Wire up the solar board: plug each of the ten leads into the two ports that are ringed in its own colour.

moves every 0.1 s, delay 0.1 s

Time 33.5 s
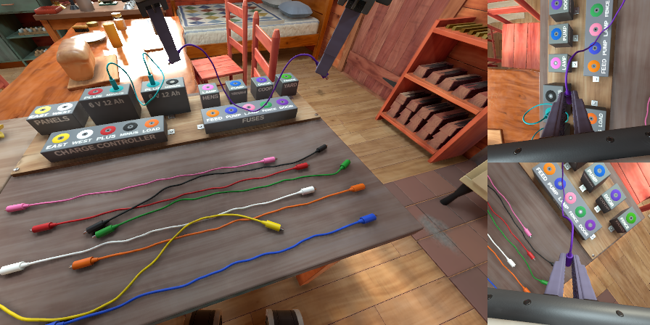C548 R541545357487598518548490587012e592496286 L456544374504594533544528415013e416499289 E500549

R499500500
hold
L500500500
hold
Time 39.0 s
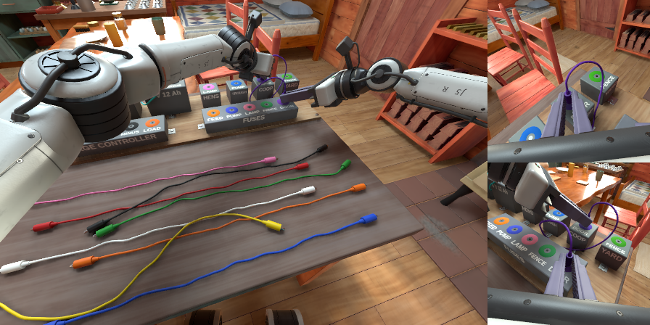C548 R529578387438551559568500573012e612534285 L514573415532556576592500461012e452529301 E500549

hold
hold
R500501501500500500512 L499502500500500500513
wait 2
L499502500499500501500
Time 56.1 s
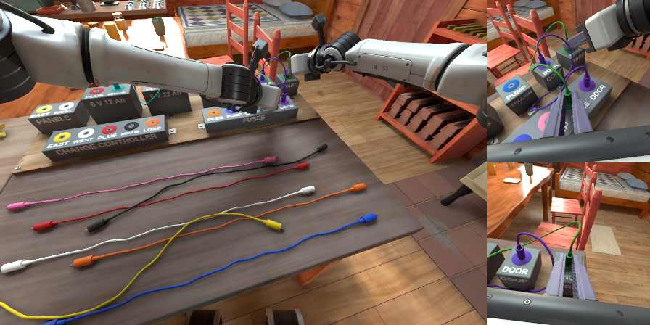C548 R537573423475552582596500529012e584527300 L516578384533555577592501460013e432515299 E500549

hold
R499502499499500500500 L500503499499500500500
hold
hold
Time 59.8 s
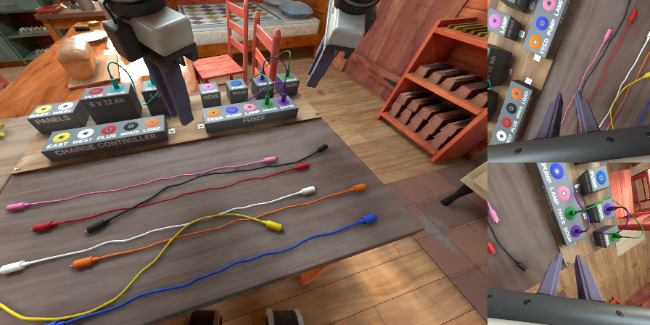C548 R541555366498591541517460590024e595499286 L467555325499599515574511434025e405491277 E500549

R500508472494489487500 L473507473489503509500
R500507472494489486500 L473507473489503509500
R500508472495488486500 L473507473490504509500
R500509472495488486500 L473508473490504508500
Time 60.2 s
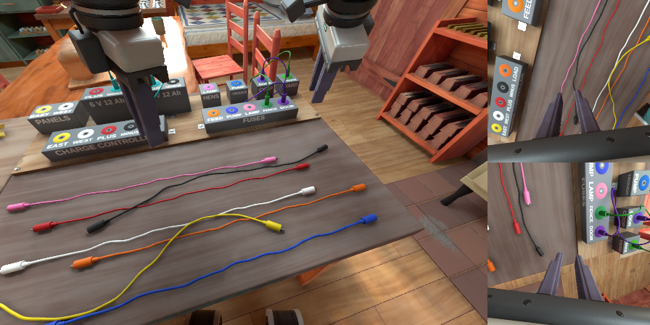C548 R541558354511593534492466594024e593496285 L456558313486599499570509429025e401491275 E500549

R501510472494488486500e491492499 L473509473490503508500
R502513474494488486500e490493500 L473511474490503509500
R504518480494489486500 L474514475489504509500
R506523486494489486500 L476517477489504508500
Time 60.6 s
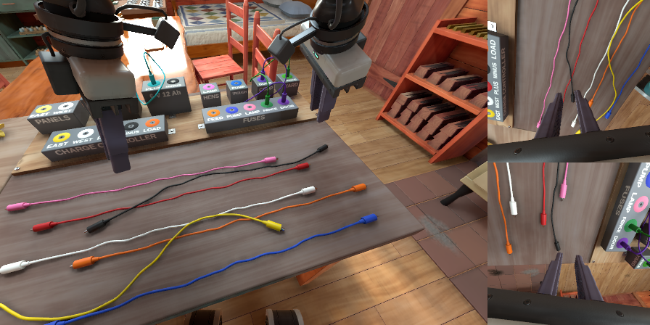C548 R542564341527591530466480592024e589493285 L442563300472595484564506423025e396494274 E500549

R507526493494488487500 L479523481490503508500e499507505
R508525499495488487500 L483527485490503509500e505508510
R507522502496490488500 L488526490491503508500e507510513
R505518503496492491500 L491522494493503506500e507509512
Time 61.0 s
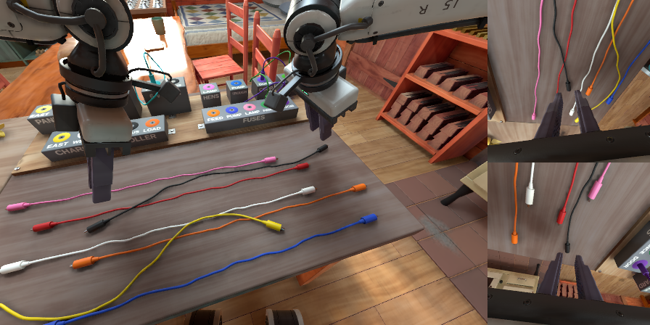C548 R545574340539587530450493586024e585495288 L435572293461588473560502420025e396497276 E500549

R503512503498495495500 L494515496
R503507502499498498500 L497509498499500501500
R501503500 L499504500
hold
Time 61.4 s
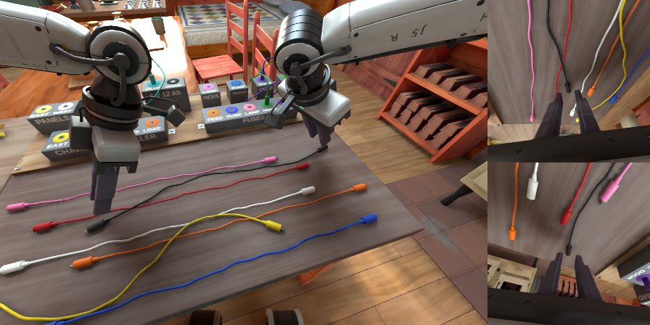C548 R547579341543585529444500583024e582497291 L433579292457585469559500419025e398500279 E500549

hold
hold
R503505502501500499500 L499504499
R506511504 L496508497
R509519506 L493514495
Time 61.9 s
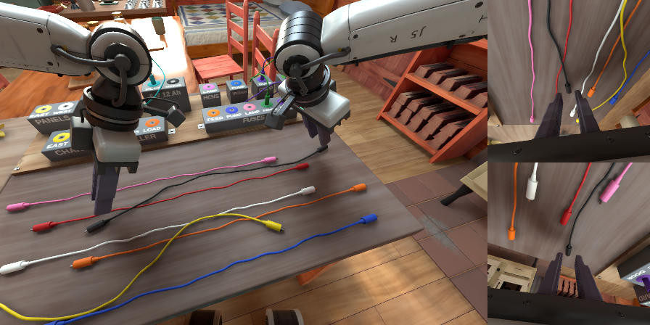C548 R547580341544585530444499583024e582497291 L433579292457585469559500419025e398501279 E500549

R511523507500499500500 L490519493
R511522507 L490520493
R509517506 L491518494
R506512504 L492514495
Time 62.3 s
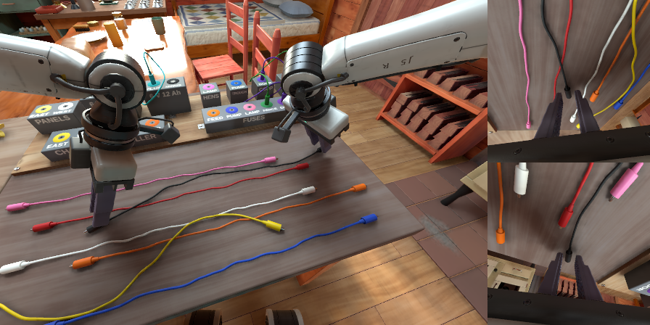C548 R552589344544585530443500582024e584502293 L429587289457585469559500419025e394504279 E500549

R504507503 L494511496
L496508497
L498505498
L499502499
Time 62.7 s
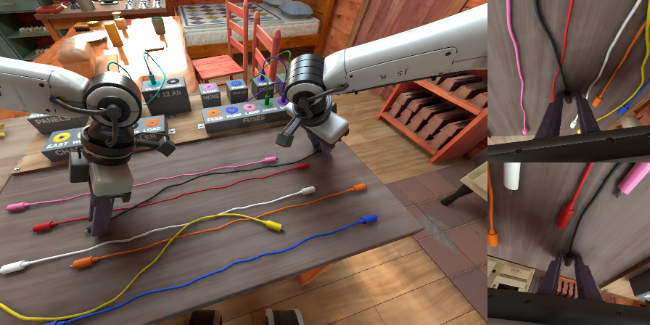C548 R553592345544585530443500582024e585504293 L426592287457585469559500419025e392507278 E500549

R501501501500500499475 L499502500500500500475
hold
hold
R500501500
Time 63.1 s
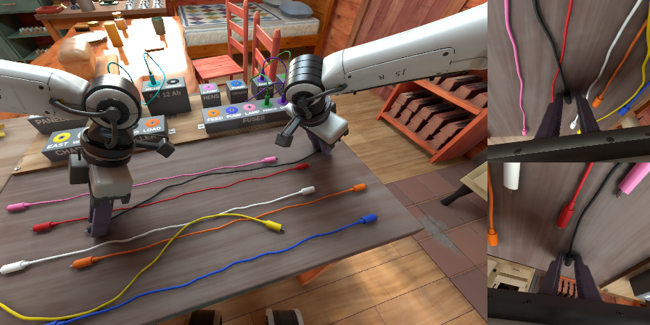C548 R553592345544584530443500582013e584504294 L426592287457585469559500419025e392507278 E500549

hold
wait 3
R500498500 L500498500
R499495500500500501500 L500493500
R498488499501501502500 L501484501
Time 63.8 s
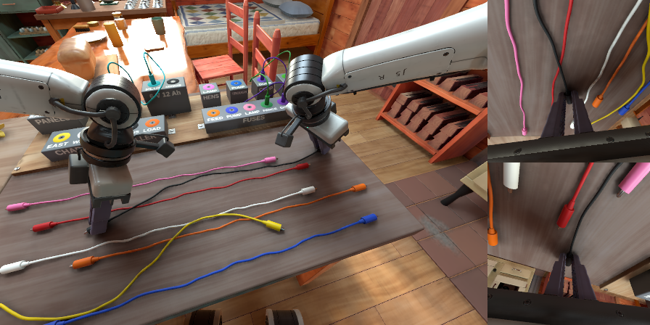C548 R554592345544584530443500582012e585504293 L426592287457585469559500419013e392507278 E500549

R498481498501503503500 L502475502502500498500e497486489
R498475498502505506500 L504467503504499495500
R497471498503508510500e513486487 L505461503506498493500
R496469499504510512500 L506459506508498492500
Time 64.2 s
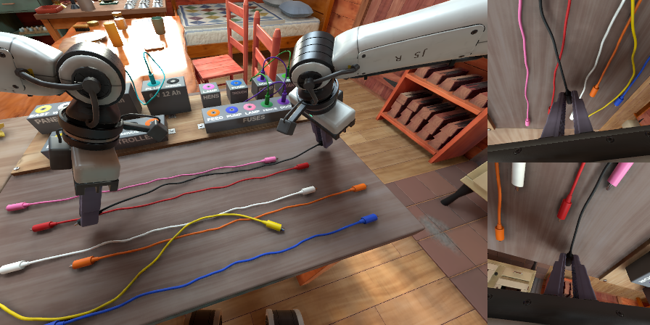C548 R553584345541586530447495585012e588501291 L427581288461588472559501419013e390502273 E500549

R496468499504512513500 L508460510509498491500
R497468500504512514500 L513465516509498491500
R496468502504511514500 L517469522509498491500
R494469506505512514500 L520475528509498491500
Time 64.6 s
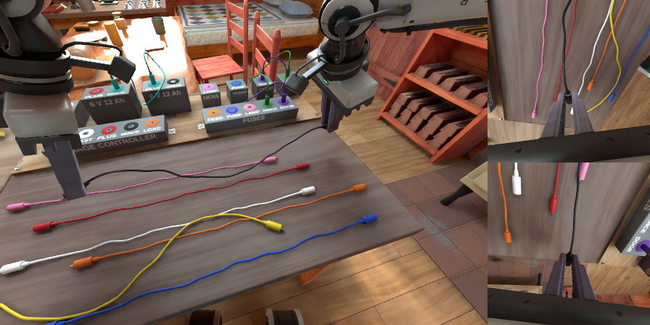C548 R551568344526592530467479592012e597496283 L432563294475596485562504422013e385497264 E500549

R492471510505512514500 L521479531509498490500e506492500
R490473514504511514500 L522481532509498490500
R490475517504511514500 L522481532510498490500
R490476518505512514500 L522482532510498490500
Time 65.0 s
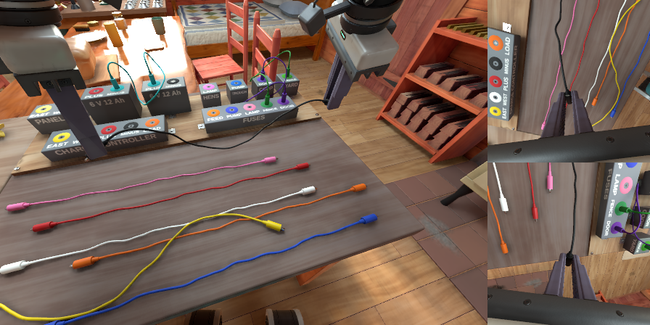C548 R548557348513594532486470594012e598495281 L440554306488599496565505424013e387495264 E500549

R490477517505512514500 L521483530510499490500
R491480514505511514500e503497496 L518485526510499491500
R493484511505510513500 L514488520509498491500
R496489508504507509500 L510492514507498493500
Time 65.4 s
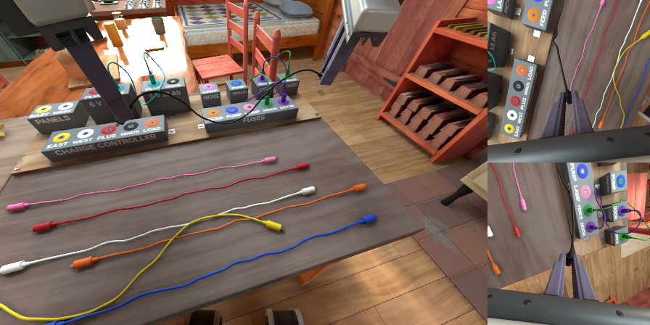C548 R543547355499593537511464593012e599494280 L449546319502599511567506426013e389494266 E500549

R497493505502504506500 L505496508504499496500
R498497502501502503500 L502498504502500498500
L501499501
hold
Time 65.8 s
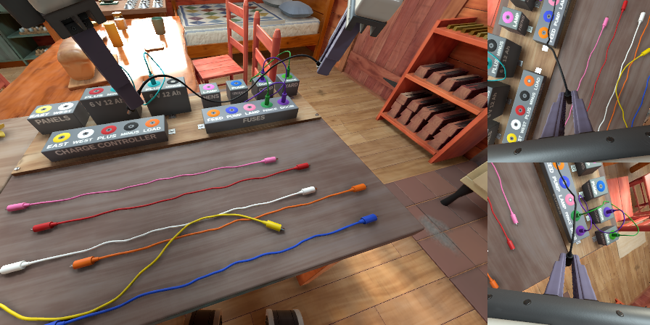C548 R542544358492591541522462590012e601494279 L452544323509598518569507428013e388495265 E500549

hold
hold
hold
hold
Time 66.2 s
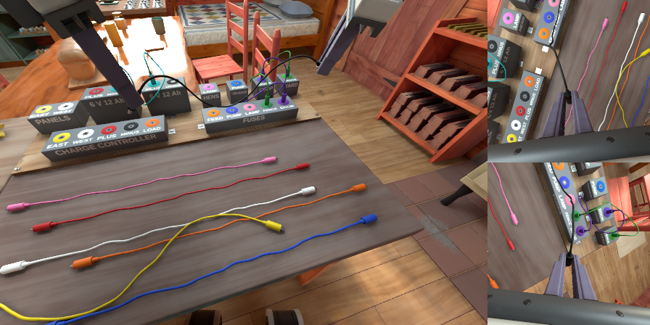C548 R542544358492591541522462590012e601494279 L452544323510598518569507428013e388495265 E500549

B500500505
B500500517
B500500532
R498500500 B500500547
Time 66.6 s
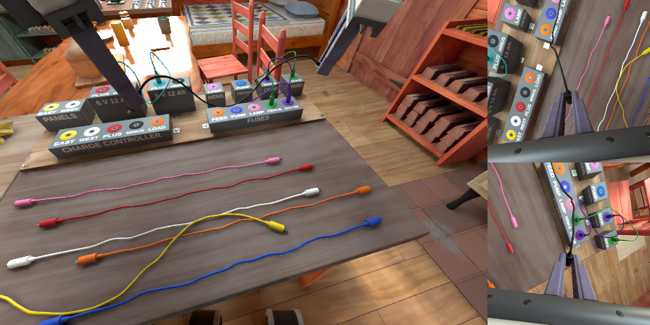C548 R542544358492591541522462590012e601494278 L452544323509598518569507428013e389495267 E500549

L499500500 B500500558
L499500499 B500500565
L499500499 B500500568
B500500567
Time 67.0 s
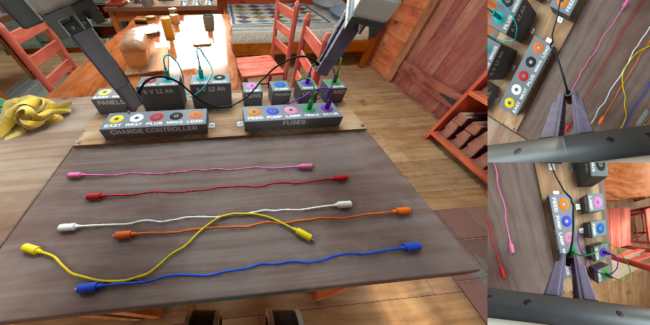C548 R541544358492591541522462590012e602494276 L452544323510598518569507428013e389495268 E500549

R500500501 B500500561
B500500551
R500500500 B500500538
R501500499 L501500500 B500500523
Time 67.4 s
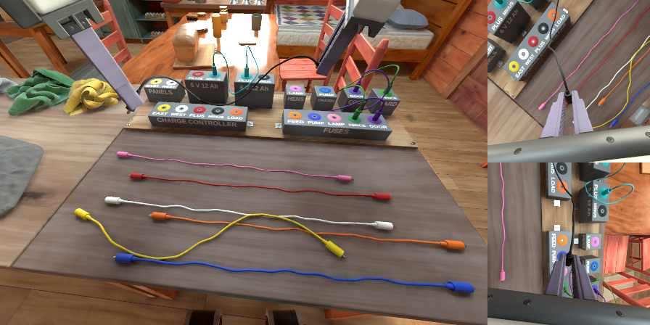C548 R541544358493591541522462590012e600494279 L451544323510598518569507428013e388495265 E500549

hold
R502500500 L502500501
hold
hold
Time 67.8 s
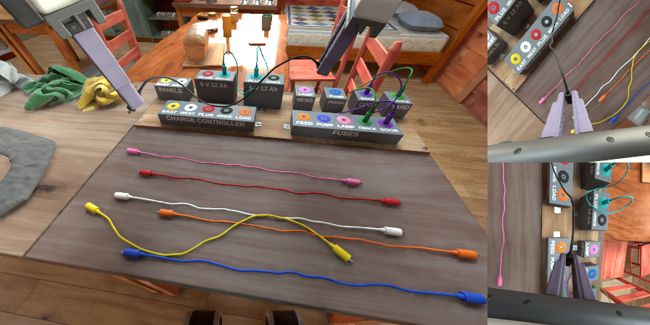C548 R542544358492591541522462590012e601494279 L452544323509598518569507428013e388495265 E500549

hold
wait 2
R499500503501502502500 L502500503501500499500
R497500506502504505500 L505501507503499497500
R495501511502507509500 L509503514506499494500
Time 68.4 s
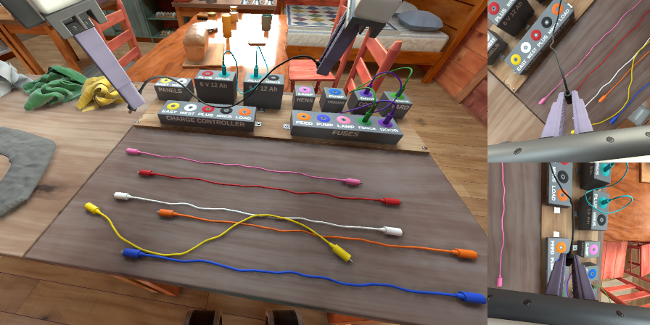C548 R542544358492591541523461589012e601494279 L452544324510598519569507428013e388495265 E500549

R493502516503509512500 L513504520508498491500
R490502522505511514500 L518505527509498490500
R488502527505512515500 L521507532510498490500
R487502529505512515500 L523507535510498490500
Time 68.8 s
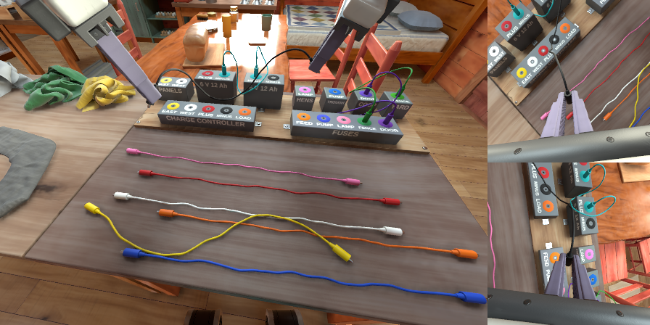C548 R538544365483586547541463583012e602497280 L458546332520593529572506430013e387498266 E500549

R486503530505511514500 L524507537510498489500
R486502530505511515500 L524507537510498489500e505507511
R487502530505512515500 L523507536510498490500
R487502529505512515500 L524507536510498490500
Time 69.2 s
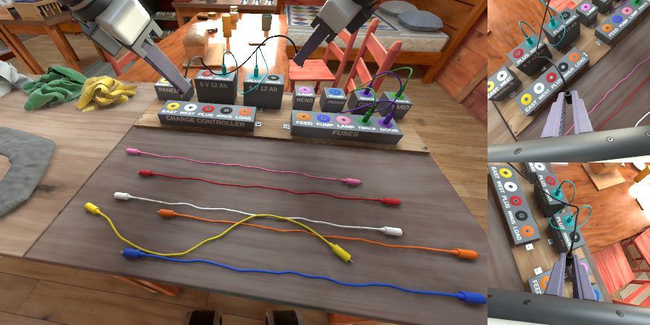C548 R532546380472577557566472570012e599503286 L469550350534583545575505434013e389503273 E500549

R486503529505512514500 L524508536510498489500
R487504529505512514500e490506509 L523511536510498489500
R487506529506512515500e489506509 L521515534510497490500
R489512526505512515500 L518524528510497490500
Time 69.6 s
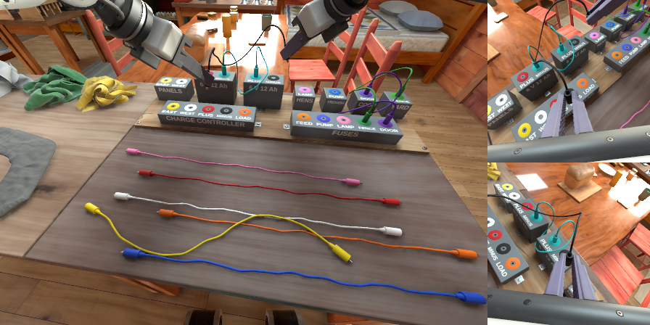C548 R525547393468566568582484555012e595506290 L479554366544569557577502437013e393509280 E500549

R491517521505511514500 L514531521510498490500
R494519514504509511500 L508531512508499491500
R496518508503506508500 L504526506506499494500e497519504
R499513504502503505500 L502519502503499497500
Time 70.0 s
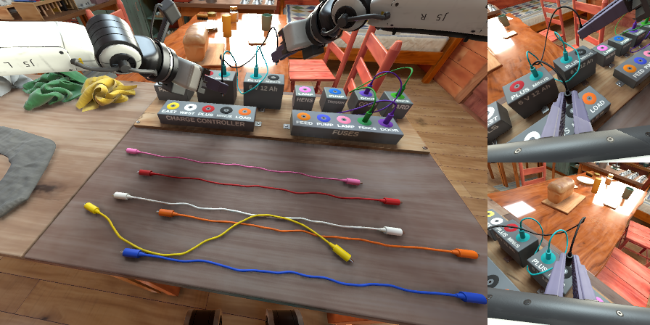C548 R522554400467556576591496542012e592509292 L484565374550556566579500439013e392516282 E500549

R500508502 L502512501
R500504500
hold
R500500500499501500500
